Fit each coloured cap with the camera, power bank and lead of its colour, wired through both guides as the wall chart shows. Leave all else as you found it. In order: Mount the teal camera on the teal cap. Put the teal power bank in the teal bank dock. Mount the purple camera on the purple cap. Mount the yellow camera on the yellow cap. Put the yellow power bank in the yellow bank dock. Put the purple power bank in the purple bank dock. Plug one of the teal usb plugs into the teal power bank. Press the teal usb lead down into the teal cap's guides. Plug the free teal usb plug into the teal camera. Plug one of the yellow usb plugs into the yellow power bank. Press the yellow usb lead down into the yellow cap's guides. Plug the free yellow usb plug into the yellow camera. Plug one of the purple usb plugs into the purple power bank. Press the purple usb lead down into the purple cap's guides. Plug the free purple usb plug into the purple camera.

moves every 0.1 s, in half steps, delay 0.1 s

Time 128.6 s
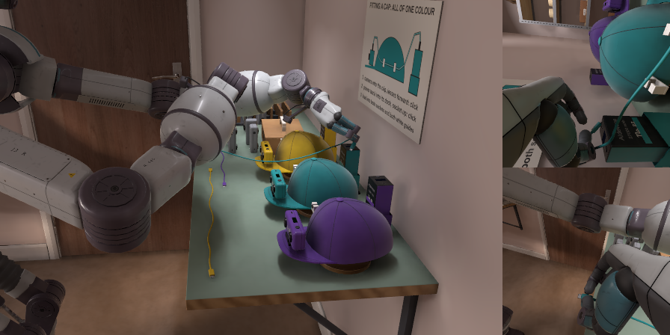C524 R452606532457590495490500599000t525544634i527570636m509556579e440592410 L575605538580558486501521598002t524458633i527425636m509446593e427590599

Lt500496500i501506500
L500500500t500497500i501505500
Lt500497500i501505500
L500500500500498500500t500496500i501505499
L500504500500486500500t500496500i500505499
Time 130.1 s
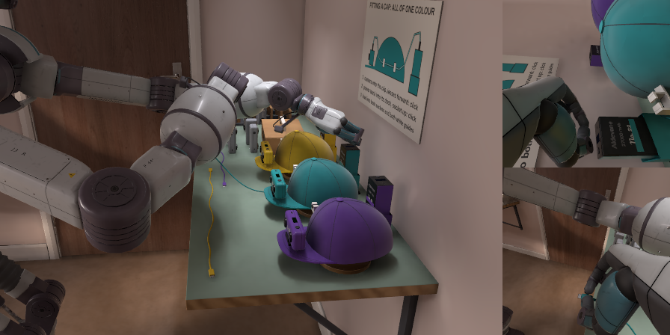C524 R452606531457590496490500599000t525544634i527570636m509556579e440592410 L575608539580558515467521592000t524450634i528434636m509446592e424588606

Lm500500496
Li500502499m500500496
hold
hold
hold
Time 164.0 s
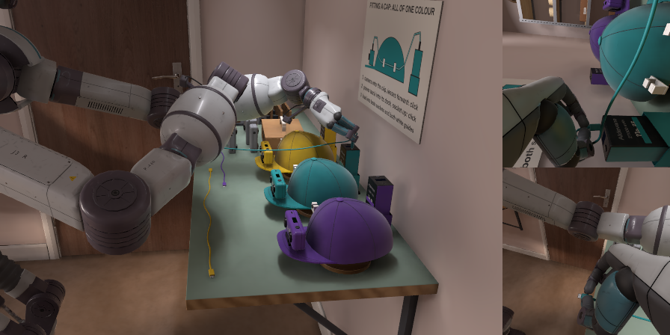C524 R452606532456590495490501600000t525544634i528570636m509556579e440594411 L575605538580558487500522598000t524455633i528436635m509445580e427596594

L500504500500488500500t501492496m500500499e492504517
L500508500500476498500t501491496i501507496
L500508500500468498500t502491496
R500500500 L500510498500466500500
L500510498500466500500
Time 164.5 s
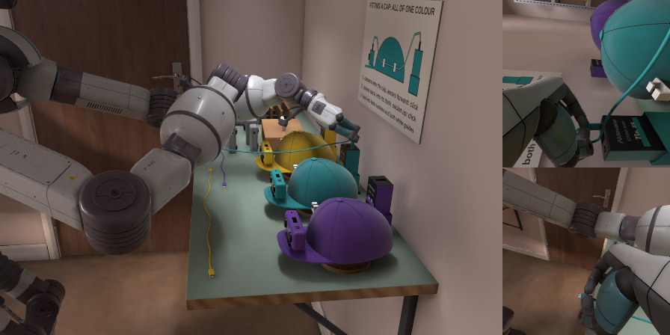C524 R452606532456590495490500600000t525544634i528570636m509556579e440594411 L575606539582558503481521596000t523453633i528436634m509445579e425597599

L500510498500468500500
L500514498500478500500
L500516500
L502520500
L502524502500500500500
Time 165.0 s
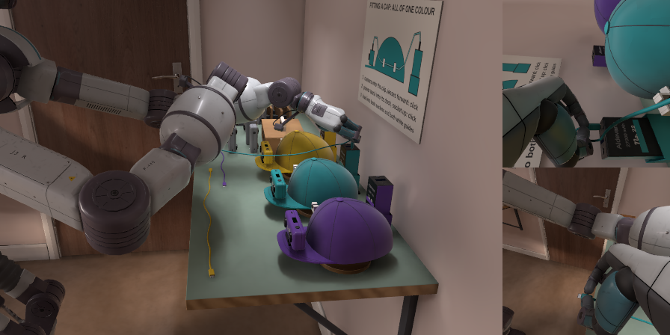C524 R452606532456590495490501600000t525544634i528570636m509556579e440594411 L575606539580558515467522592000t523452633i528436634m509445579e424599600

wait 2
L502514500500500500500
L500506500
L500502500t502496498i501503498m500500503
L500500500t501503499i499494500m500501508
L500500500t501507500i498488501m500500510
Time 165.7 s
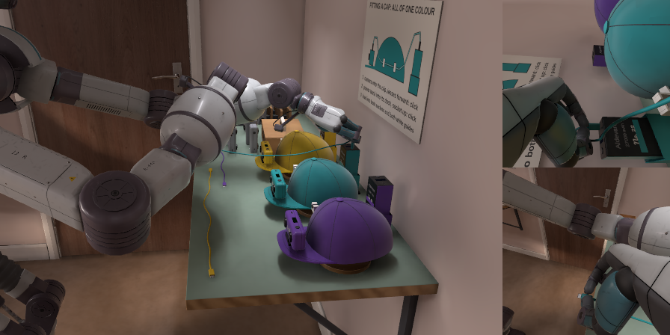C524 R452606532456590495490501600000t525544634i528570636m509556579e440594411 L575606539580557515467522592000t523452633i528436634m509445581e424599600

Lt501508500i498488501
Rt501506496 Lt502507501i499491501m499498504
Lt501505501i500497501m499501504
Lt501504501
Li500501500m500501502
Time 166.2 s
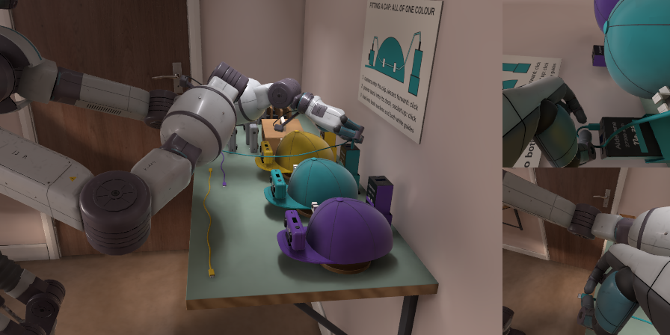C524 R452606532456590495490501600000t525544633i527571636m509556579e440594411 L575606539581557515467522592007t525461633i527423636m508445591e424599600

Lm500500501
L498498500
L484492498t499500500
R498500500 L466484497t499499500
R490504497 L454480500499498504500t499498500e481502536
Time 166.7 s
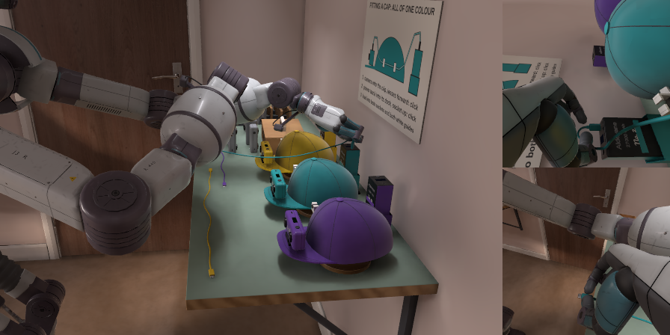C524 R452606531456590495490500600000t525544633i527571636m509556579e440594411 L573605539581557515467522592008t525463634i526423635m508446593e422600602

R479506493500500502500 L449480503496498514500t500498500e483494534
R463512487 L447482507495496524500t500498500
R454516484501500504500e486512472 L442484508494494533500i500502500
R448520481501500506500 L442486510493492537500t500496500i500505500
R448518481 L446488513491494537500t500496500
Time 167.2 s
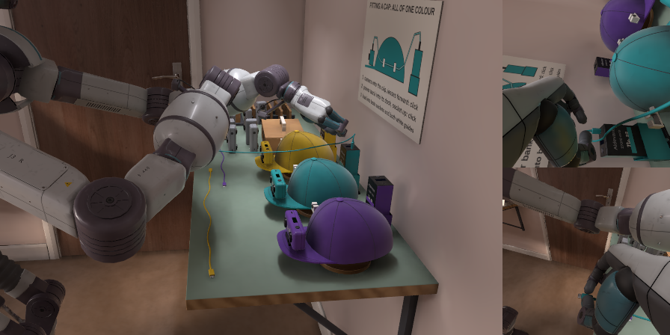C524 R445609529454589496490500600000t525544633i527571636m509556579e437597406 L559601540569570516460519590005t524460634i526424636m508446593e420597609

R458522484499500504500 L458506511494496531500t500496500i501505500
R469524490499498504500 L473524506495496522500t500496500i501505500
R487530494 L490546503498498512500i501505500
R498534498 L506554503t500496500i500505500
R510536503t501505498 L516556502500500502500t500496499i500505499
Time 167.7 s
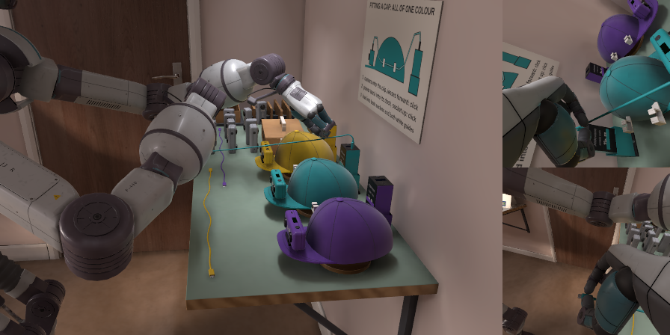C524 R437614526452588495489500599000t525544633i527571636m509556579e433602402 L551606542554583515454514588000t524454634i528432636m508446593e419597610

R518536504 L522550501t500496500i501505499
R522532505t502507497i501494497 L524546501t500496500i501504499
R524528505t502508497i501493497 L524540501t500495499
R520520505t502509496i501492496 L518530502t500495499
R514514504t502510495i501491495 L512520502t500494499i500503499
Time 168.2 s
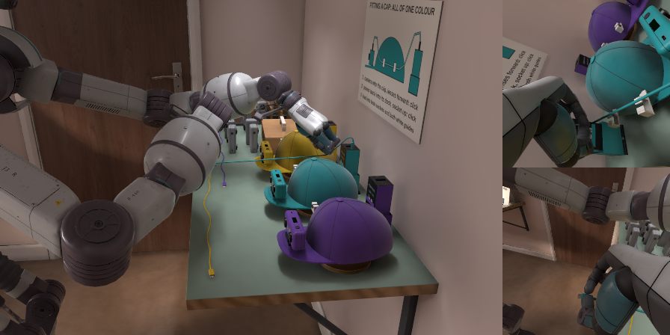C524 R441622527451587495489500599000t525544633i527571636m509556579e433605404 L556618542554583515454514588000t524451634i528435636m508446593e420600606

R508506501t502511495i502489495 L506510501
Rt501507496i501493496 L502504500t501498499i500501499
R500500500t501506497i501494497 Lt501495497i501505497m500500499
Rt502505498i501495497 Lt502492495i502508495m500500496
Rt501505498 Lt502488493i502512493
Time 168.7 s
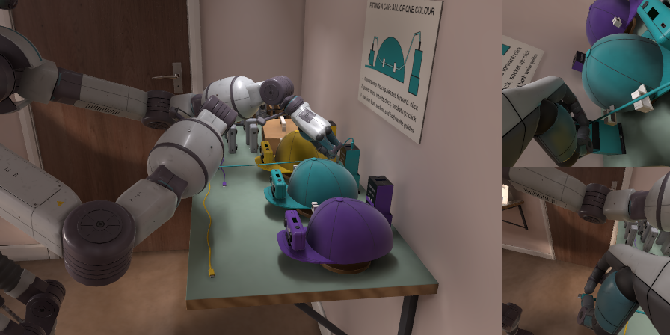C524 R443624527452587495489500599000t525544633i527571636m509556579e433605405 L558620543554583515454514588000t524450634i528435636m508446592e420601606

Lt502488493i502512493m500500496
Lm501500496
Lm501500496
Lm500500496
Lm500500496
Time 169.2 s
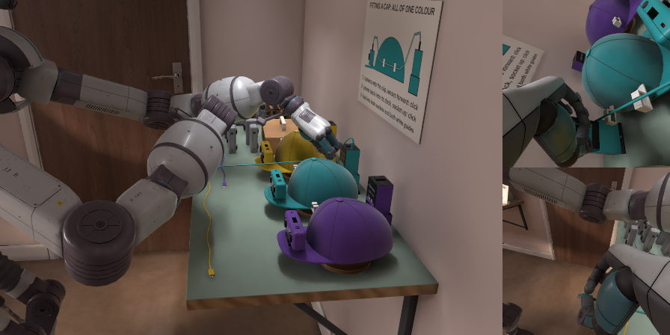C524 R443624527452587495489500599000t525544633i527570636m509556579e433605405 L558620543554583515454514588000t523449633i530436635m509445586e420601606

Lm500500496
Lm500500496
Lm500500497
Lm500499497
hold
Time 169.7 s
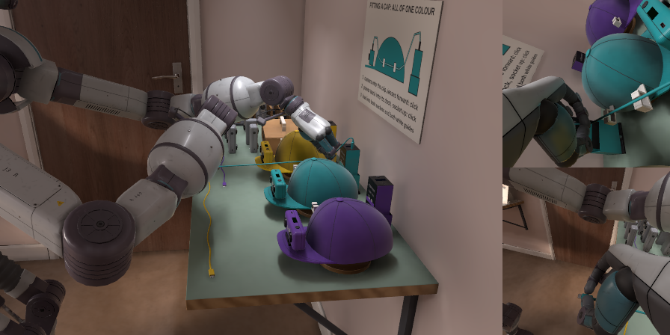C524 R443624527452587495489500599000t525544633i527570636m509556579e433605405 L558620543554583515454514588000t523449633i530436635m509445579e420601606

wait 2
R508510501500502500500 L503510494
R514518500 L503518490500500502500
R516522498e498502498 L505522491
R514520498500502500500 L504518497
R514518500 L502516498
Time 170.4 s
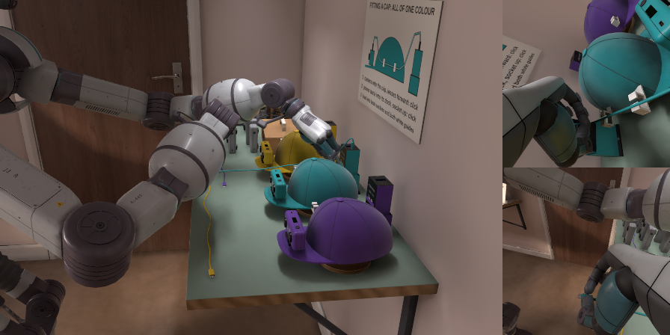C524 R445627527452587495490500600000t525544633i527570636m509556579e433606404 L558623541553583515454514588000t523449633i530436635m509444578e421602604

R510518499 L500514498
R507512495 L500510498
R503508490 L501506496
R504502488 L501504494
R502502488 L501502494
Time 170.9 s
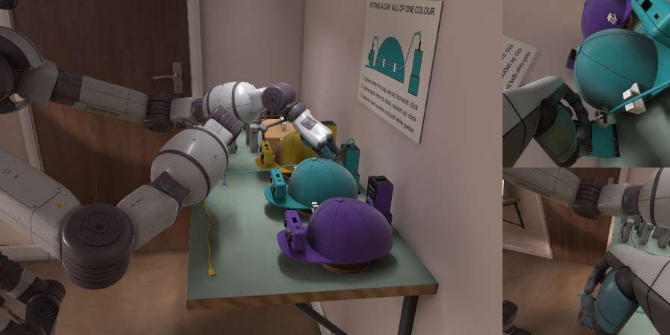C524 R447630526452587496491500600000t525544633i527570636m509556579e432607404 L558625541553583515454514588000t523449633i530436635m509444578e421603603

R502502486 L501502494
R502502486 L501502494
R504500488 L501504494
R504500488 L501504494
R506500489 L501504494
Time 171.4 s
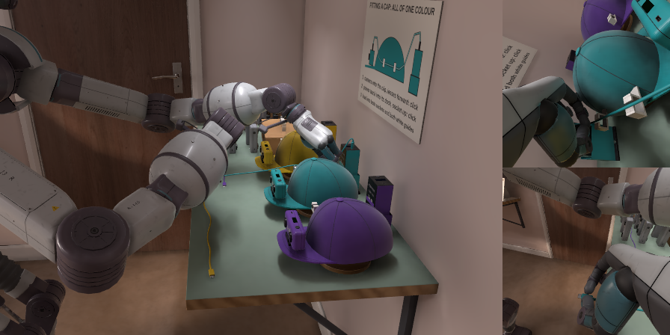C524 R448630523452587496491500600000t525544633i527570636m509556579e431607401 L559625539553583515454514588000t523449633i530436635m509444578e421603602

R508500489 L503504494
R511500493 L503506496
R516500498 L504510501
R522500503 L504514503e500496502
R523500507 L504516503
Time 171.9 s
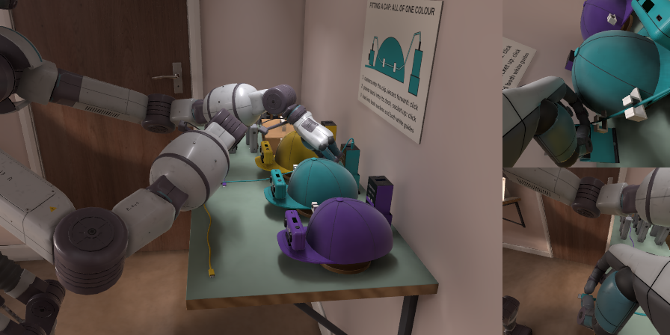C524 R450630521452587496491500600000t525544633i527570636m509556579e431606401 L559626539553583514454515588000t523449633i530436635m509444578e421603602

R521500507 L504516503
R518502504 L502516502502502500500
R512500502
hold
L500510498504500501500
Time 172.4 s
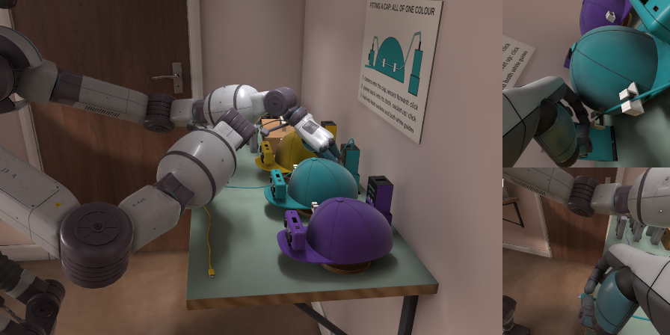C524 R454630522452587496491500600000t525544633i527570636m509556579e432606404 L560628540553583513454515588000t523449633i530436635m509444578e421603602

hold
hold
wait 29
Rt501505498i501494497
hold
hold
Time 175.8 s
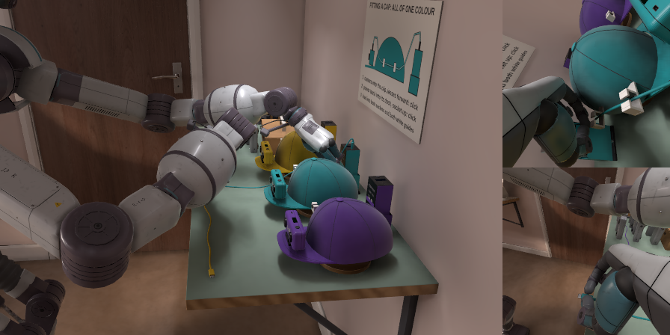C524 R454630522452587496491500600000t525544633i527570636m509556579e432606404 L560628540553583514454515588000t523449633i530436635m509444578e421603602

hold
hold
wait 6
R529486510502500486500 L494488499
R558472520504500470500e524464515 L488464502
R573460528503500460500 L481438510
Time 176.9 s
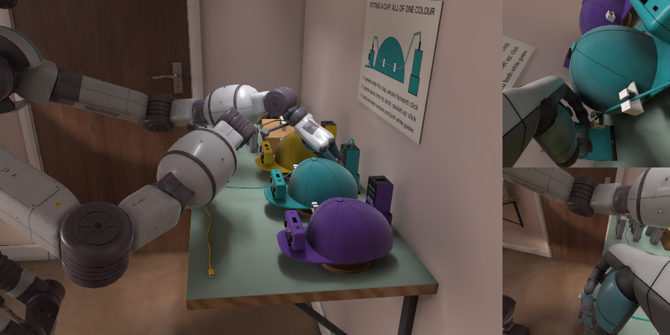C524 R458629523457590496491500600000t525544634i527570636m509556579e434603405 L559626540553584514454514588000t523449633i530436635m509444578e421602603

R567464525503500460500t501507497i501493496 L475426519
R564466523503500460500t501508496i501492495 L466418530
R562470518503500460500t501509496i502491495 L457418537t501496497i498502498
R557472514504500458500t501510495i502490494 L449420548t501498498i499501499
R553474511506500458500t501512495i502489494 L442424553t501499499i499499500m500500503
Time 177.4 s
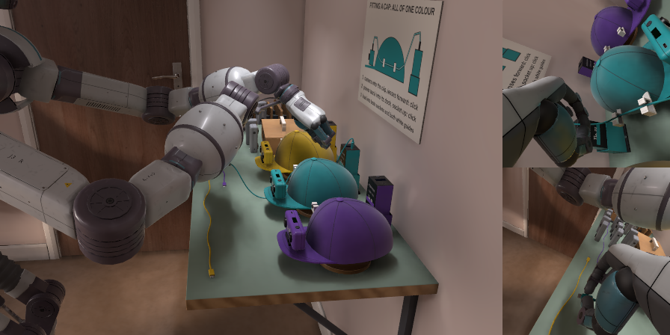C524 R476621529489599499491500600000t525544634i527570636m509556579e439595408 L551608546554583515454514588000t523449633i529435635m509444578e417596614

R549476509505500460500 L436430558t501499499m500501505
R550478507505500460500t502510495i502491495e502480488 L432434559m500501505e459476567
R550478507503500460500t502511494i502490494 L438444554i500501499m500501504e460476561
R550480507503500460500t502512494 L449452548m500500502
R548486506505500460500 L463466533
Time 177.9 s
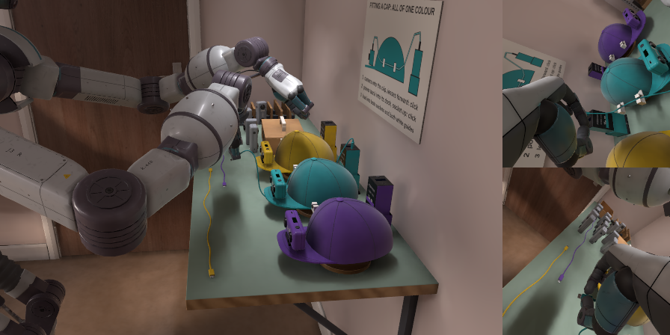C524 R491615531523597502491500600000t525544634i527570635m509556579e439590406 L536591560554583515454514588000t523450633i528434635m509446584e408591629

R548488502505500460500 L475478523
R546490500507500461500 L487490510
R544494500507502461500
R542498500507502461500
R543498498508502459500 Lm500500501
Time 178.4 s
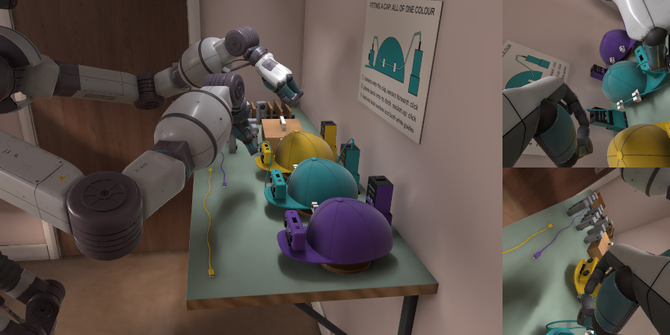C524 R504612532553584506491499600000t525544634i527570635m509556579e437593403 L531587564553583515454513588000t523450633i528434635m509445585e406590632

R541502495507500461500
R539504495507500463500
R534504488506500467500
R527506481506502471500
R520506470505502478500
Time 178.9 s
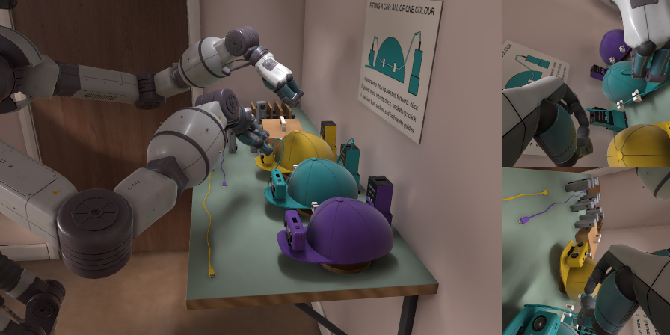C524 R514611530577563509491496600000t525544634i527570635m509556579e432600398 L531587564553583515454513588000t523450633i528434635m509445586e406590632

R511508465502500486500t502511494i502491495
R503508460501500492500t501510495i501492496e481500463
R499510464t501506496i501495497
R498508471i501496498
R496504481
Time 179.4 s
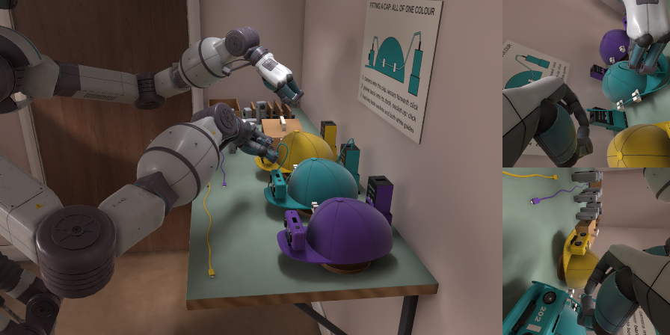C524 R516613522582556510491495599000t525543634i527570635m509556579e428601390 L531587564553583515454513588000t523450633i528434635m509445586e406590632

R497504490
hold
hold
hold
R502504498498502500500
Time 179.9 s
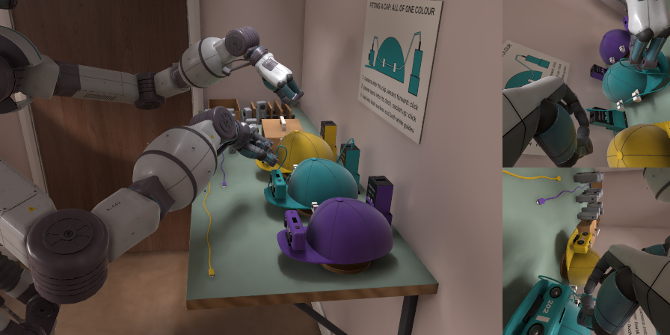C524 R516614520582556510491495599000t525544633i528570636m509556579e427601389 L531587564553583515454513588000t523450633i528434635m509445586e406590632

R502510498496504501500t500505498 Lt500499499
R501514496
R500516498498504502500 Li500500499
R501514496 Lt501499499
R500512500
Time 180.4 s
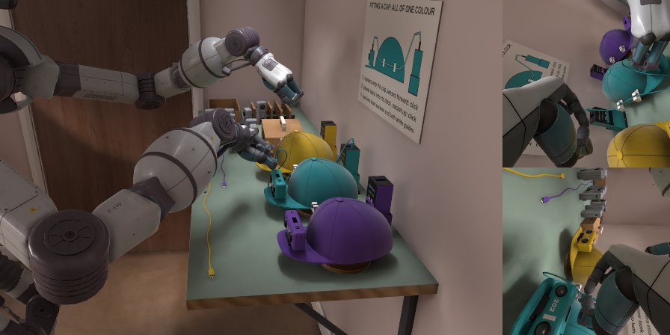C524 R516617519582557506494498600000t525544633i528570636m509556579e427602390 L531587564553583515454513588000t523450633i528433635m509445586e406590632

R500512500
R498512500
Rt501505498 Li500501500
R500502500
hold
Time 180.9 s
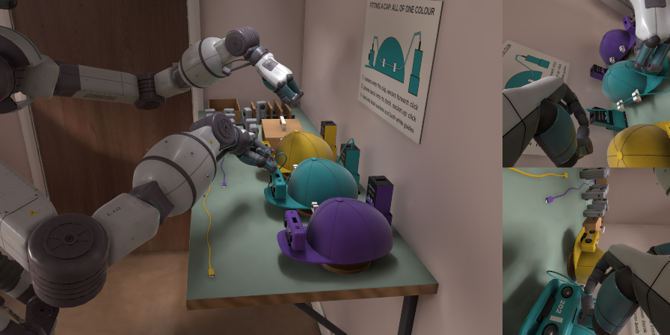C524 R516619519582557506494498600000t525544633i528570636m509556579e426604390 L531587564553583515454513588000t523450632i528433635m509445586e406590632

hold
Lt500498500
Li500502500
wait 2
R500500500
R500502500t500503499i500497499 Lt501498499
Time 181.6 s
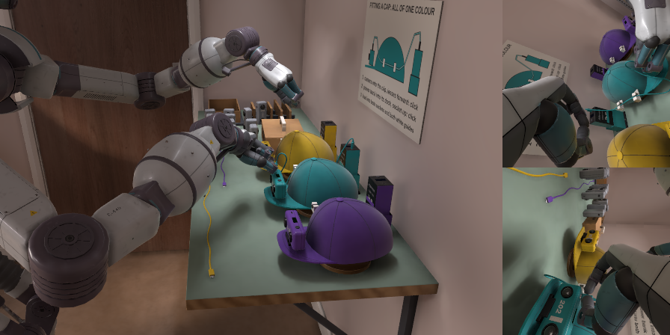C524 R516619519582557506494498600000t525544633i528570636m509556579e426604390 L531587564553583515454513588000t523450633i528434635m509445586e406590632

Rt500501500i500499500 Li501501499
Rt500499500i500501500
hold
Rt500498500i500502500
Rt500497500i500504500m500499503
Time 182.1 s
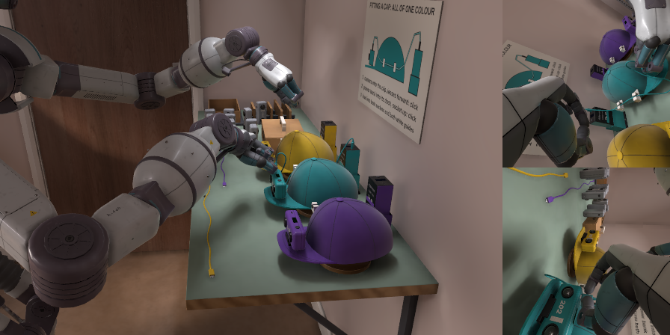C524 R516619519582557506494498600000t525543634i527571636m509556579e426604390 L531587564553583515454513588000t523450633i529434635m509445586e406590632

Ri499504500m500499507
Rt500499500m500500507
Rm500500508
Rm500500507
R500498500500498500500m500499506
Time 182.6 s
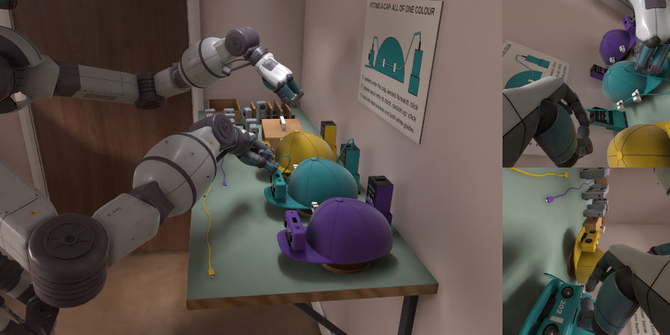C524 R516619519582557506494498600003t524541634i526575636m509555589e426604390 L531587564553583515454513588000t523450633i529434635m509445586e406590632

R502492498504492499500 Lt501499499
R502488498510486497500
R503486496515484496500
R502486498514482498500
R506488499514482498500
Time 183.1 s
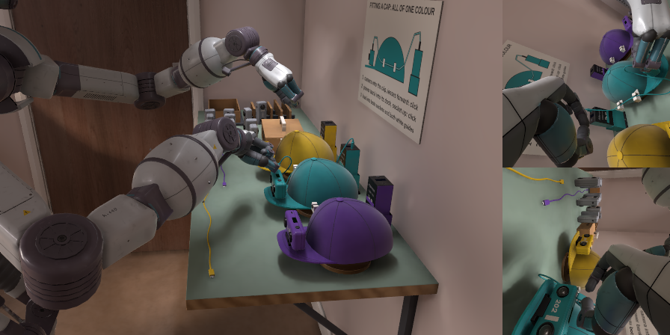C524 R516616519582554519483490598003t524541634i526575636m509554592e425601385 L531587564553583515454513588000t524450633i529434635m509445586e406590632

R510492499514482498500
R510496499514482498500
R510498497512484498500
R508498497508490497500
hold
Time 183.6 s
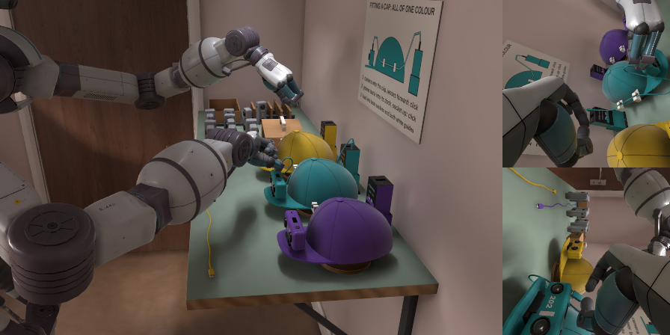C524 R519615519579550536470480593003t524541634i526575636m509554592e425594381 L531587564553583515454513588000t524450633i529434635m509445586e406590632

hold
Rt500502500i501497500
Rt500505500i501494500
hold
Rt500505500i501494500
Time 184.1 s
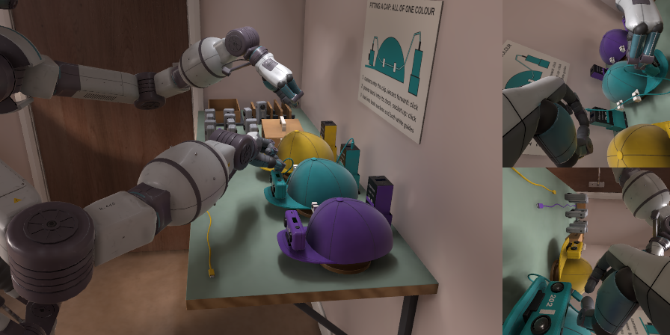C524 R519615519579549536470480593000t524545634i527570636m509554592e425594381 L531587564553583515454513588000t524450633i529434635m509445586e406590632

Rt500504500i501495500
Rt500504500
R498500502500502500500t500504499i500498499
R498504502500512500500t500501499i500498499 Lt500498499
R497506504500520500500t500504497i500495497m500500498
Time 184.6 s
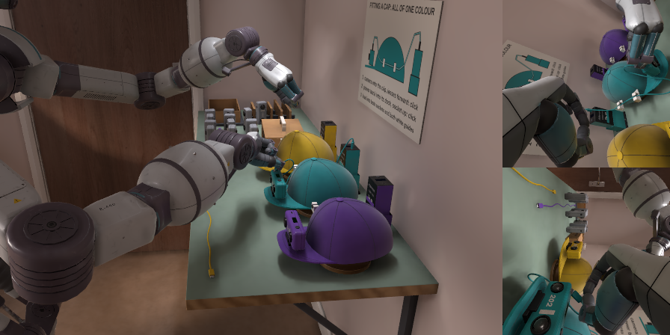C524 R519615520580549534473480594000t524549634i528566636m509554592e424595381 L531587564553583515454513588000t524450633i529434635m509445586e406590632

R500508502500528500500t500501499i500497499m500500496
R500502502500534500500
R502502498500538500500m500500496
R500500500502542498500m500500497
R500502500500542498500
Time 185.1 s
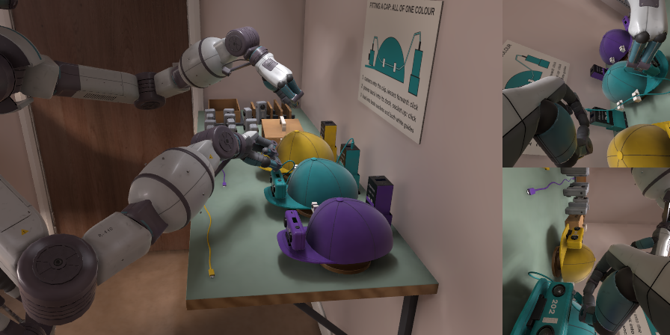C524 R519615519586550511500480598000t524548633i528565636m509554587e419617392 L531587564553583515454513588000t523450633i529434635m509445586e406590632

R500502500500544498500
R502500500500544498500
R500504502500542500500m500501499
R500502502500542500500
R500502502498542500500t500501499
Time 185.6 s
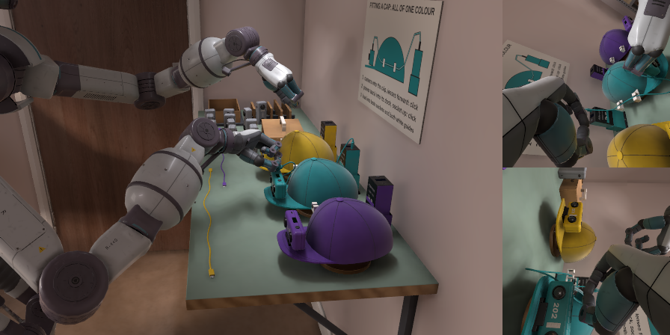C524 R519616517585550481533479592000t524548633i528565636m509555585e416633411 L531587564553583515454513588000t523450633i529434635m509445586e406590632

R498502502498540500500
R498504502498526498500
R498510502
R500514498
R500512498500500500500t501503499i501497498
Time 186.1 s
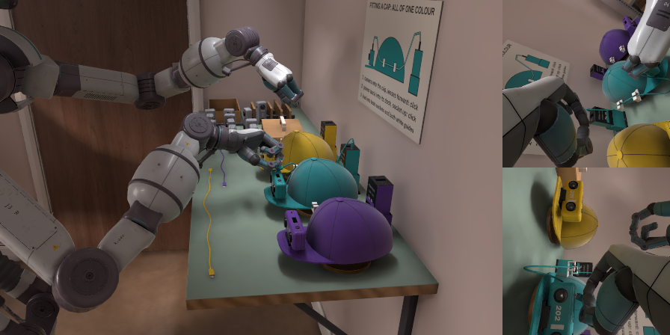C524 R519617517580549465549479584000t524548633i528565636m509555585e415638421 L531587564553583515454513588000t523450633i529434635m509445586e406590632

hold
Rt501504499i501496498
Rt501504498i501495497 L502500500
Ri501494497m500500499
Rt501504498m500500498
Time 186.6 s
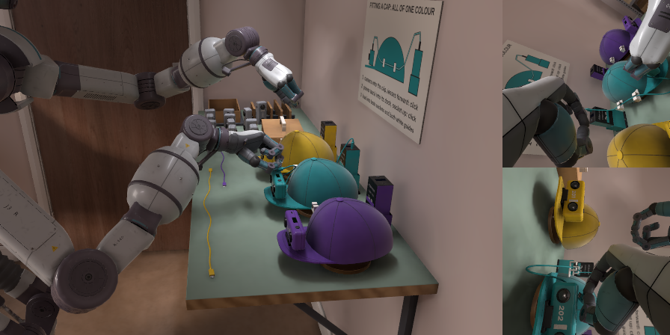C524 R519618517580549465549479584000t524549632i528565635m509555585e415639421 L531587564553583515454513588000t523450633i529434635m509445586e406590632

Rt502505498i501494497
Rm500500498
Rt501505498i500496497m500500497
Rt501503499i500497498
R500494500m500501497
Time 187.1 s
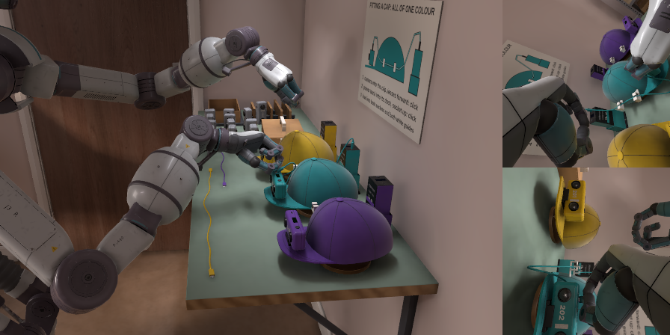C524 R519618517580549465549479584000t524549632i528564635m509555581e415639421 L531587564553583515454513588000t523450633i529434635m509445586e406590632

R498482500t501504499i501496498
R494472499500500502500t501505498i501495497
R492470499499498504500t501506498i501494497m500500499
R494472497501494510500t501504498i501496497m500499500
R497476496502492514500t501497500i500504499m500499506
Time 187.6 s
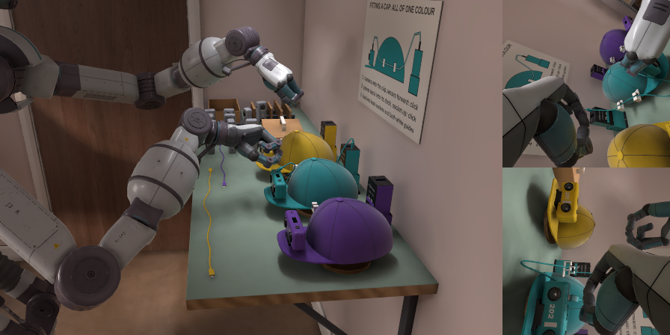C524 R518613517579551467549481585000t524550633i528565635m509556579e418636421 L531587564553583515454513588000t523450633i529434635m509445586e406590632

R501478494501490520500t500490501i498512500m500498510
R503486494503486527500t500487501i498515500m500500508
R509488495502484533500i498511501m499501508
R511492493501482534500t500495500m499500505
R513492494501482534500i500501500
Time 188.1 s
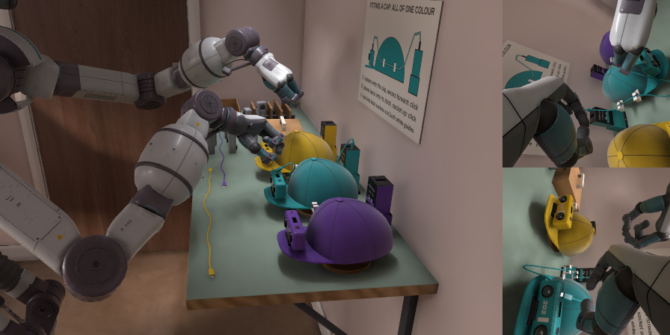C524 R518609516569568476542490590009t524537633i526580636m508555591e424627419 L531587564553583515454513588000t523450633i529434635m509445586e406590632

R511494493503482537500
R513492494503484537500
R513494494503482535500
R513496494503482535500
R513494496503482535500
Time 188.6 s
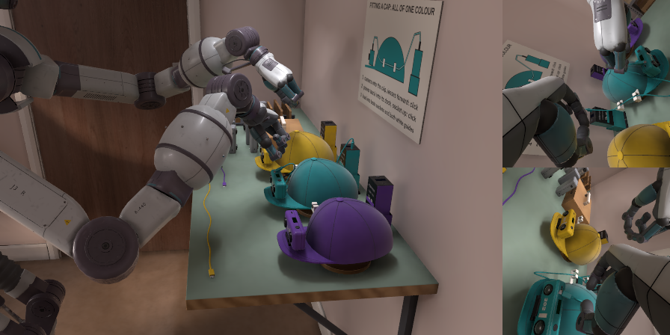C524 R520609515548587487529498596009t524537633i526580635m508554593e431617420 L531587564553583515454513588000t523450633i529434635m509445586e406590632

R513494496501484534500
R513496496501482534500
R515496494501482534500
R515496494503482535500
R513496496501484534500
